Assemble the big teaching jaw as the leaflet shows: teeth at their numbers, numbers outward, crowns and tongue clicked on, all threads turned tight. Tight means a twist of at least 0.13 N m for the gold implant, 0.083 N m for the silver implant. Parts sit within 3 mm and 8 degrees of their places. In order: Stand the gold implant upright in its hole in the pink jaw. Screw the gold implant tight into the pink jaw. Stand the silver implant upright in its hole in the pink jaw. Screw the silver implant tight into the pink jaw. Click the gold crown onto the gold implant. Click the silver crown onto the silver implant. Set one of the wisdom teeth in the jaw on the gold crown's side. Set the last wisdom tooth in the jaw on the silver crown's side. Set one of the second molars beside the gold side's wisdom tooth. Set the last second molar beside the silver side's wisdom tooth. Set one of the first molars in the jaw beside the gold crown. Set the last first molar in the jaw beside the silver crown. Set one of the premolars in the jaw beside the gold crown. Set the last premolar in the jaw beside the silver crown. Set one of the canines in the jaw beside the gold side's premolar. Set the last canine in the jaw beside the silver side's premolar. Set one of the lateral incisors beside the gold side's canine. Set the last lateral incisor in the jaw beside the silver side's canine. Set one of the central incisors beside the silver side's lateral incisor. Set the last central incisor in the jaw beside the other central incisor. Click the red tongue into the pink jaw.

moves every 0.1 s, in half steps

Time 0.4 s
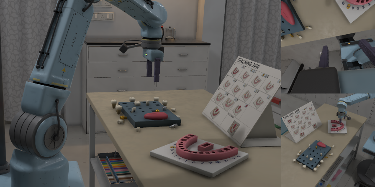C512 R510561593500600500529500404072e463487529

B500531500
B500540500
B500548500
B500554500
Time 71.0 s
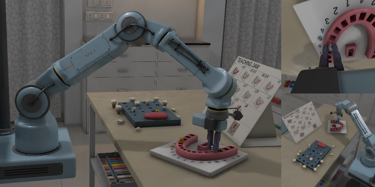C512 R561607547499600500433500574010e497520580

R494504505501610502500
R494504508501606502500e509512532
R495504510501606502500
R495504510500608500500
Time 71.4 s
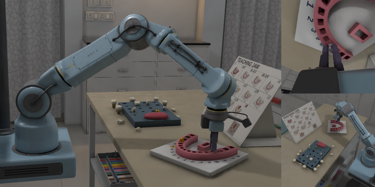C512 R560607546499600500509500600010e499523587

R496504511500604500500
R498504513501588502500
R498504513503570500500
R499504511502542499500e505516525
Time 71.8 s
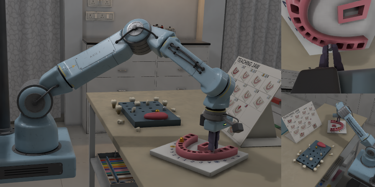C512 R559607546499600500570501572010e501527594

R501504510500514500509
R499504508
R498504507
R498504507
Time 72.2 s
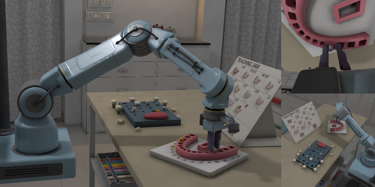C512 R559607547499600500575501567019e501528596

R500502506503494500500
R503502503503472500500
R504502502503444500500
R506500500500416500500
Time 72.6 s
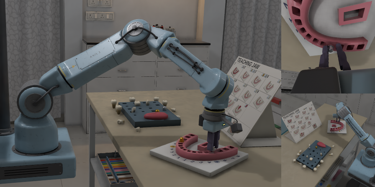C512 R559607547498600501560500580019e501527594

R508500501502392499500
R510500502503384500500
R511500504503382500500
R511500507502382499500
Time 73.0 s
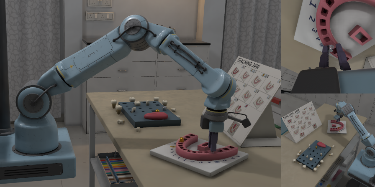C512 R560607546498600500482500598019e498522586

R508500509502384499500
R505500509503384500500
R505500509501382502500
R503500510500382500500
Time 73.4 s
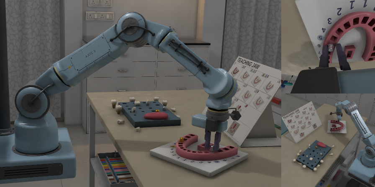C512 R562607547499600500413499550019e496520578

R502500509500382500500
R500500506501382502500
R498500507501386502500
R497498505500384500500
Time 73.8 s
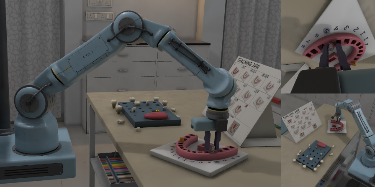C512 R562607549499600499406499465019e494517571

R495498504500386500500e486490459
R494500502501386502500
R494500502500386500500
R494500502500384500500
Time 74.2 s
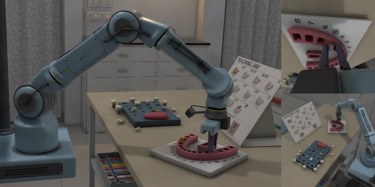C512 R561607550499600499466499406019e491516563

R493500501500386500500
R492500496500388500500
R493500495500386500500
R495500494500386500500
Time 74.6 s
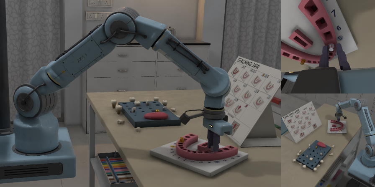C512 R559607549500600499549499413019e489516555

R495500494501388502500
R496500493501392502500
R499500493500394500500
R499500493500394500500
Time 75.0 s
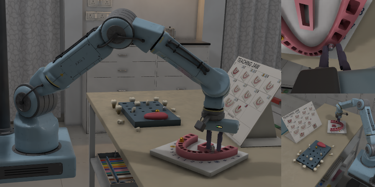C512 R559607548499600500598500478019e487517548

R499500493502394499500
R502500493502396499500e493516464
R502500493500394500500
R503500495500412500500
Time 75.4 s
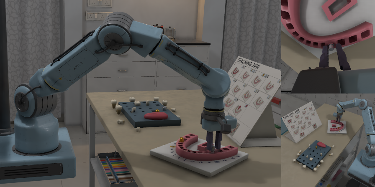C512 R559607547500600500584500555019e486520541

R503500497501454502500
hold
hold
R498500501500500500500
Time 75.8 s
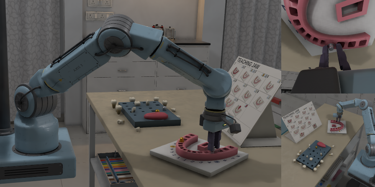C512 R559607546499600501571500571019e486521540

R500500500500490500500
R502500499500462500500
R503500497500452500500
R502500499500470500500
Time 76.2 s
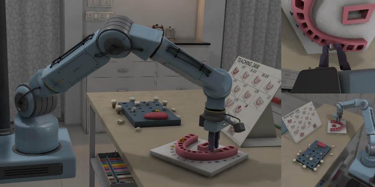C512 R560607546499600500553500585019e486522538

hold
R500500500
hold
hold
R501500502500500500490
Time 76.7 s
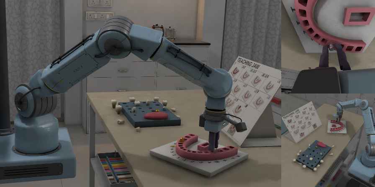C512 R560607546499600500550500586019e486522538

R504502505
hold
R500502500499504498500
R498502501499526498497
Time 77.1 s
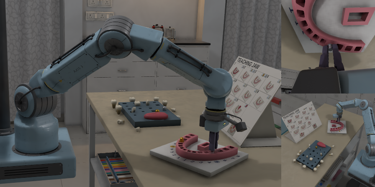C512 R560607547500600500553500585011e486522539

R498502501500554500497
R498502501500578500500
R497502503500594500500
R500502503500604500500e504490520
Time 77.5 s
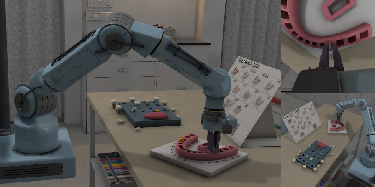C512 R559607547500600500592500538010e486520542

R500502503498606501500
R501502504497606500500
R503502503499606498500
R503502503499608498500
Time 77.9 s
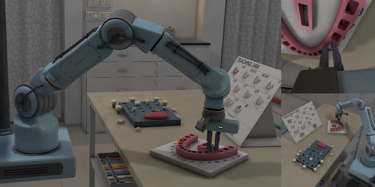C512 R559607548500600500591500459010e488518548

R504502502500606500500
R504502502500608500500
R504502502497608500500
R506502500497608500500
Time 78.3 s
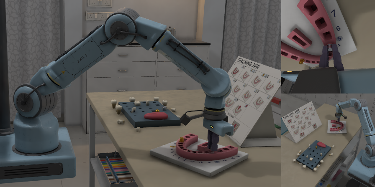C512 R560607549499600500533500406010e489516556

R504502499500606500500
R504502499500606500500e509502526
R504502499498606501500
R503502497498608501500
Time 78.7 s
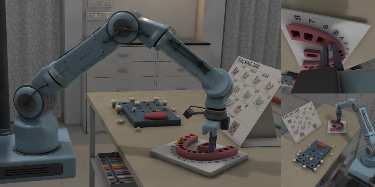C512 R561607549499600500455500411010e491516562

R502502499498610501500
R500502497498608501500
R500502497498606501500
R499502498500608500500
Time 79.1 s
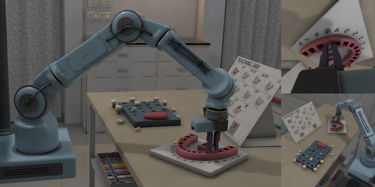C512 R561607548499600500404499472010e494517570

R497502500500608500500
R497504500500608503500
R496504501501606502500e510510528
R494504502501608502500
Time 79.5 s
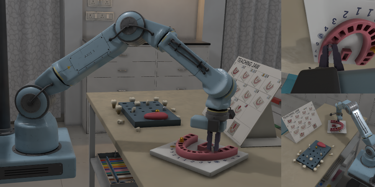C512 R562608547500600500414500551010e496519577

R494504502501608502500
R494504505501606502500
R492504506501608502500
R494504508501606502500
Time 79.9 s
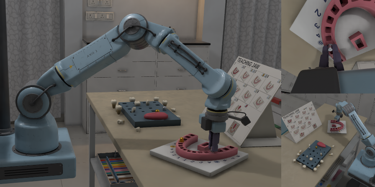C512 R561608546499600500478500598010e498522584

R494504508501608502500
R493504511501606502500
R495506512501604502500
R496506514500590500500
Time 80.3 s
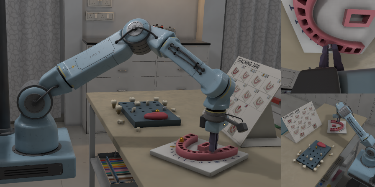C512 R560608546499600500554501584010e500526592

R498506513500570500500
R500506513501540502500e503508513
R500506513503514500509
R499506511
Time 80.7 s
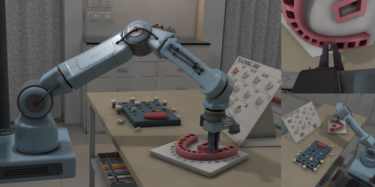C512 R559608547499600500574501567013e501528596

R496506508
hold
R501502504501494502500
R503502503501472502500
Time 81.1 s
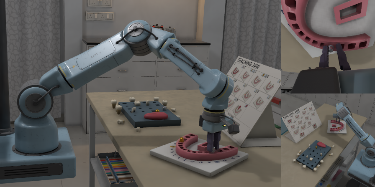C512 R559608547499600500572501570020e501528596

R504502502503444500500
R507502502503414500500
R508502501502394499500
R510502502502386499500
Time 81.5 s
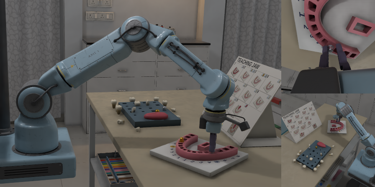C512 R560608546499600500515500599020e500524590

R510502505503382500500
R509502508503380500500
R509502508502382499500
R508502509500382500500
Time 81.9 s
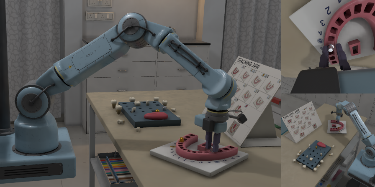C512 R561608547499600500433500574020e497521581

R503502510501382502500
R502502509501384502500
R501502510501382502500
R499502508501384502500
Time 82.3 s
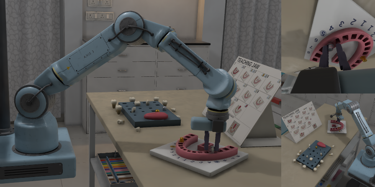C512 R562608548499600499400499496020e495518574

R498502507501384502500
R497502505501386502500
R497502505500386500500e486494459
R495502504500388500500
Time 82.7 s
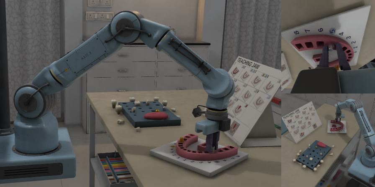C512 R561608549499600499439499421020e493517566

R493502504501384502500
R493502501501386502500
R492502499500384500500
R493502498500386500500
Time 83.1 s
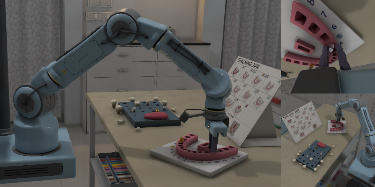C512 R560608550499600499521499402020e490516558

R493500495501388502500
R495500494501390502500
R495502494500390500500
R496502493502392499500
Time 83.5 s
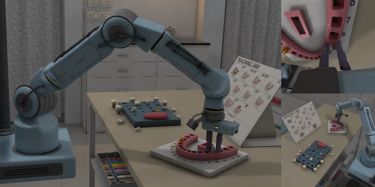C512 R559608549500600499587500450020e488517551

R496502493500392500500
R498502491500394500500
R501502492501394502500
R501502492501394502500
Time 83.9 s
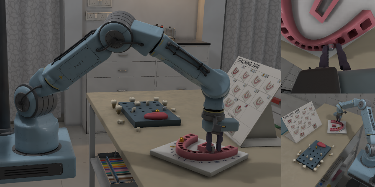C512 R559608547500600500596500528020e487519544

R502502493500396500500e496516467
R503502495500402500500
R503502495500416500500
R505502496500440500500
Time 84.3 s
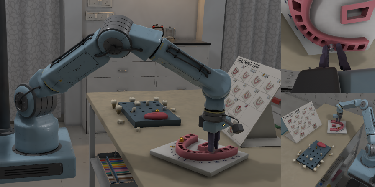C512 R559608546500600500556500583020e486522539

R503502497500470500500
hold
hold
hold
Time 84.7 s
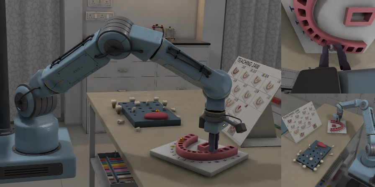C512 R560608546500600500550500587020e486523538

R501500502500500500489
R502500506
hold
R501500504500504500500
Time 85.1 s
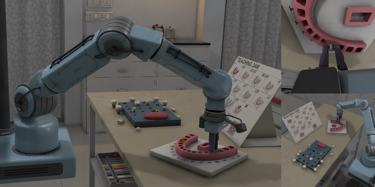C512 R560608546500600500550500587015e486523538

R501500504500528500500
R501500504500554500500
R500500506500578500500
R501500504500596500500
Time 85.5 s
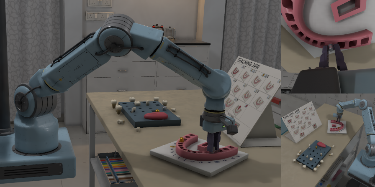C512 R559608547500600500583500555015e486521541

R502500506500604500500e505490522
R504500505499606498500
R507500505499606498500
R507500505499608498500
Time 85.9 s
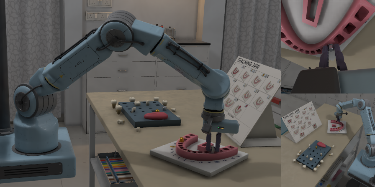C512 R558608548499600500598501479015e487519546

R508500504499610498500
R508500501499608498500
R508500501497608500500
R509500498497610500500
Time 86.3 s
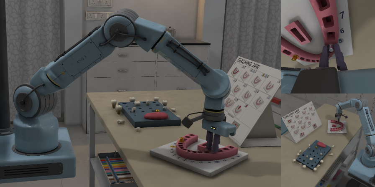C512 R559608549499600500552501415015e489517553

R509500498497610500500
R507500496497608500500
R506500495497608500500e508500528
R505500493497610500500
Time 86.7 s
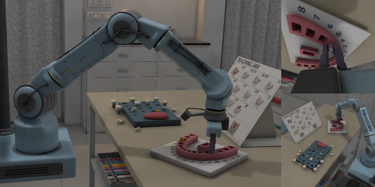C512 R560608550499600501473500404015e491516560

R502500493497608500500
R501500492497608500500
R499502493498610501500
R498502494500610503500
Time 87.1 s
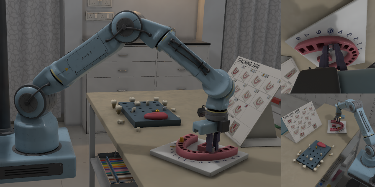C512 R562608549500600500412500453015e493517567

R495502494500610503500
R493502495500608503500
R492502496500610503500
R492502499500610503500
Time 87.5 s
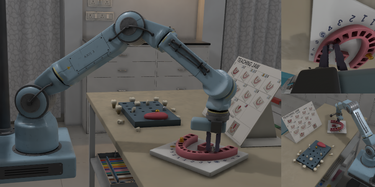C512 R562608547500600500405500532015e495518575

R491502502500610503500
R490502503501608502500e507508530
R490502506501608502500
R491502508501610502500
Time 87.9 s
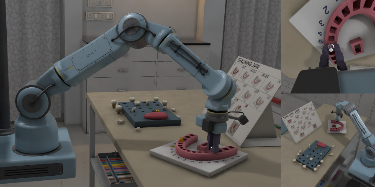C512 R561608546499600499458500591015e497521582

R493504511501608502500
R495504512503606500500
R496504514503608500500
R497504515503608500500
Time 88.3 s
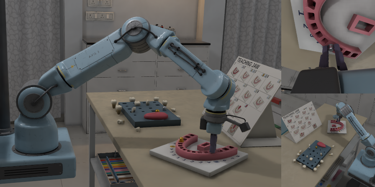C512 R560609546499600500536501593015e500525590

R499504517502594499500
R501504517502574499500
R503504516502542499500
R504504515503514500510
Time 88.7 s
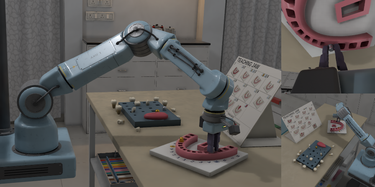C512 R559609546499600499573501568015e501528596

R502504512503502500504
R501504510
hold
R504502507502498499500
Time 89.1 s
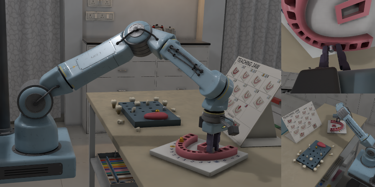C512 R559609547498600500573501568019e501529596

R505502506502474499500
R507500505502446499500
R511500504504418499500
R511500504504398499500
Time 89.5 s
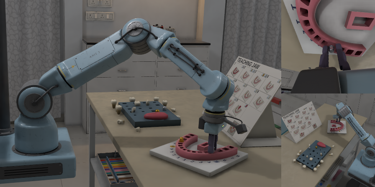C512 R559609546498600500536500593019e501526592

R512500505503388497500
R511500507502384499500
R509500508503388500500
R509500511503386500500
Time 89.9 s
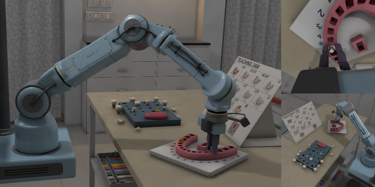C512 R561609546498600500453500588019e498522583

R506500510503388500500
R505500512503388500500
R502500512503386500500
R501498510503388500500
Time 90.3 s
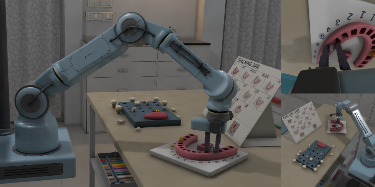C512 R562609548499600500403499524019e496520576

R498498510501404502500
R498500507500424500500
R498500504500456500500
hold
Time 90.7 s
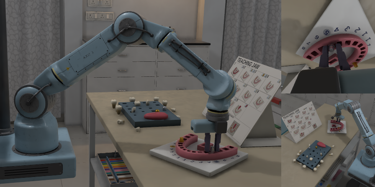C512 R562609549499600500403499478019e495518572

R498500501501498502500
hold
hold
R496498498500500500481
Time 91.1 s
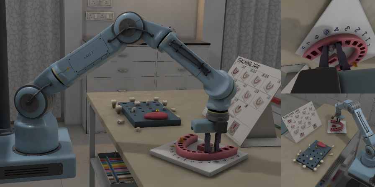C512 R562609549499600500403499477019e495518571

R492498496
hold
R493498498500504500500
R495500497500524500500
